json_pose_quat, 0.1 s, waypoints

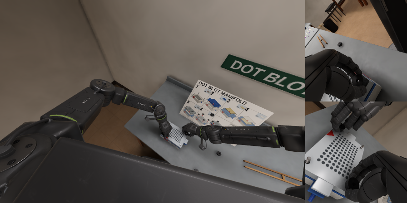R 362 -158 77, 0 0 -100, 50 86 0, 17, tips 12 21 105, 20 51 105, 5 52 105, -8 33 51, -18 33 46. L 332 -9 77, 1 1 -100, 71 71 1, 18, tips 13 -25 104, 20 -56 105, 5 -56 105, -9 -34 51, -17 -33 46. Base. Camera 123 13 749, 54 12 -83, 22 -98 0
{"right": {"position": [0.362, -0.158, 0.077], "rotation": [0.002, -0.262, -0.965, 0.001], "gripper": 0.017, "thumb": [0.012, 0.021, 0.105], "index": [0.020, 0.051, 0.105], "middle": [0.005, 0.052, 0.105], "ring": [-0.008, 0.033, 0.051], "little": [-0.018, 0.033, 0.046]}, "left": {"position": [0.332, -0.009, 0.077], "rotation": [0.003, 0.383, 0.924, 0.006], "gripper": 0.018, "thumb": [0.013, -0.025, 0.104], "index": [0.020, -0.056, 0.105], "middle": [0.005, -0.056, 0.105], "ring": [-0.009, -0.034, 0.051], "little": [-0.017, -0.033, 0.046]}, "base": [0.000, 0.000, 0.000]}

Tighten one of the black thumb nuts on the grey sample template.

{"right": {"position": [0.362, -0.158, 0.078], "rotation": [-0.001, -0.517, -0.856, -0.002], "gripper": 0.003, "thumb": [0.014, 0.037, 0.101], "index": [0.019, 0.046, 0.104], "middle": [0.005, 0.047, 0.103], "ring": [-0.008, 0.033, 0.050], "little": [-0.018, 0.033, 0.045]}, "left": {"position": [0.332, -0.010, 0.078], "rotation": [0.001, 0.626, 0.780, 0.003], "gripper": 0.004, "thumb": [0.013, -0.036, 0.101], "index": [0.020, -0.052, 0.104], "middle": [0.005, -0.052, 0.104], "ring": [-0.009, -0.034, 0.050], "little": [-0.017, -0.033, 0.044]}}
